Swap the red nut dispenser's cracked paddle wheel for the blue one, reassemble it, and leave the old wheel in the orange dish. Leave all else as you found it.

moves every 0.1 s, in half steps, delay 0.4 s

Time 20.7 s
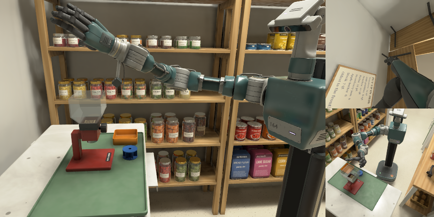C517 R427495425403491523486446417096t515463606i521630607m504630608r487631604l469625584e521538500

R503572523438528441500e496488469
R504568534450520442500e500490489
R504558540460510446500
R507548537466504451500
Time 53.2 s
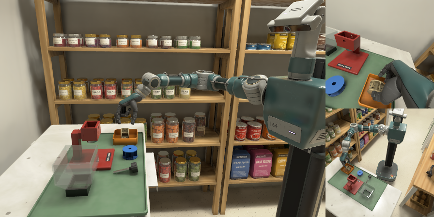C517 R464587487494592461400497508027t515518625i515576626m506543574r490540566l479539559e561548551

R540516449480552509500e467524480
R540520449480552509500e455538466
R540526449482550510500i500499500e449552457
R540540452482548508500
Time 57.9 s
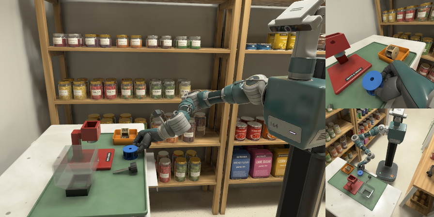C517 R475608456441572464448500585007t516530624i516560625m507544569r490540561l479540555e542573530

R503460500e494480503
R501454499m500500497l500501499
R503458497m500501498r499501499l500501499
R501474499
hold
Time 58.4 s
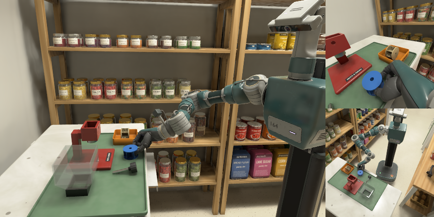C517 R475605457441572464448500585007t516530624i516560625m507544565r491540558l479540552e542572530

Rr500502499
hold
R503496497501498501500
R497480494511492503500
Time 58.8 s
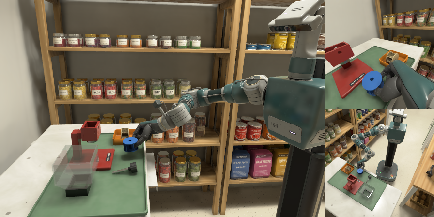C517 R475598456441572464448500585007t516530624i516560625m507545563r490541557l478541551e541570530

R488462492520482505500
R478442488531472508500
R473428485540466510500
R471420484543464510500
R470420482546464510500e487460499
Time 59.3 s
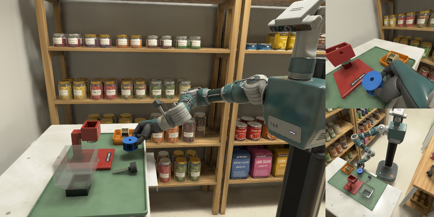C517 R474596456441573465444495583007t516530624i516560625m507545563r490543556l478541551e540568530

R470420482546462510500e490458502
R473420482544462512500e493462502
R474424484544462512500t501510497i501491497
R473428482544462512500t501508498i501492498
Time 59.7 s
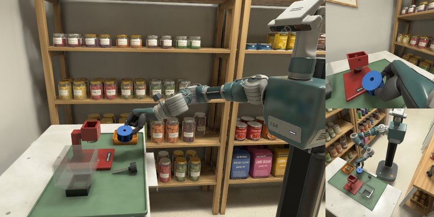C517 R468581453445579473427470562007t516530624i516560625m507545563r490543556l478541551e537561529

R473440485543460510500
R473450485543458510500t501510498i501489497
R476462488541458512500t501512497i502487496
R476472488540456510500t501515496i502485495
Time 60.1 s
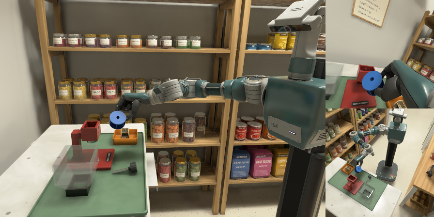C517 R461565450445582484418450526007t516530624i516560625m507545563r490543556l478541551e535554528

R477482489538456509500t502517495i503483494
R477488489537456510500t502519494i503481493
R479496491537454510500t502519493i503480492
R479500491537454510500i503481492e502480504
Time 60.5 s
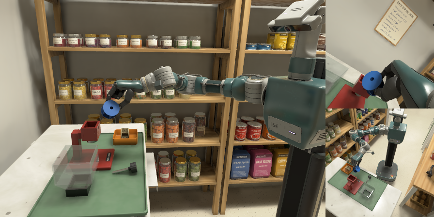C517 R454556448443582493420443484007t516530624i516559625m507545563r490543556l478541551e536550529

R479504493536454509500
R479508493536454509500
R480510492537454508500
R479510491538454509500
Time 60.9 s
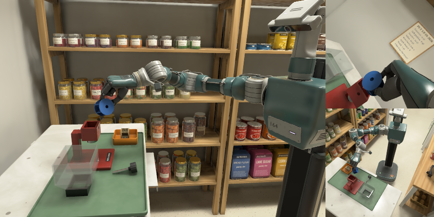C517 R449554446440580496435449444006t516531624i516559625m507545563r490543556l478541551e536546530

R479510491537452510500
R480510492536452509500
R481508493537454508500
R483508492534456508500
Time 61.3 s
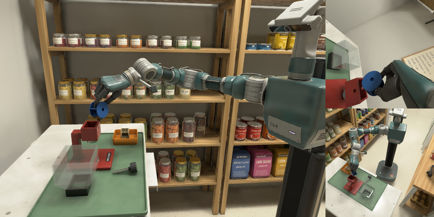C517 R443556445437578497461465415006t516531623i517558625m507545563r490543556l478541551e534543527

R487506493527466506500
R491504495518476504500
R497500497510488504500t502513497i501488496m500500499
Rt502507499i500493498
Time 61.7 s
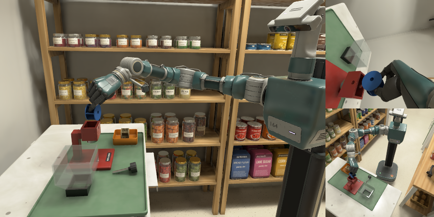C517 R438558444434575495494489401006t516531623i517558625m507545563r490543556l478541551e529542519

hold
R504498498500500500500t501508498
R504498498
R503502500501500499500
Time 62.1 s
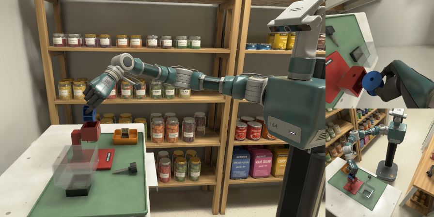C517 R436559443433574494510500400006t517531624i517559625m507545563r490543556l478541551e527542516

R504508501500498497500
R504510501500498497500
R503510503500498497500
R503508503
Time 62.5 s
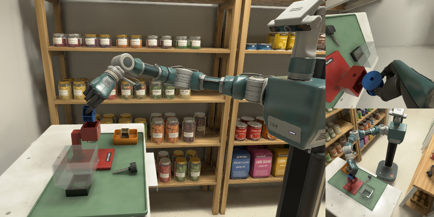C517 R436559443433574494510500400007t517530624i516559625m507545562r490543556l478541551e527542516

R504510501501500499500
R504510501501500499500
R503510500
R503510500
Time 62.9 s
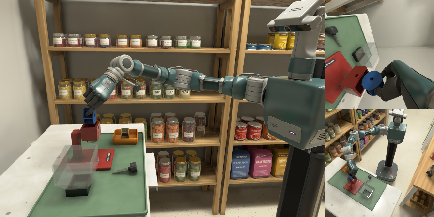C517 R436562444435576493511500401007t517530624i516559625m507545562r490543556l478541551e527543516

R504508498
R504508498
R503510500t499508498
R503510500
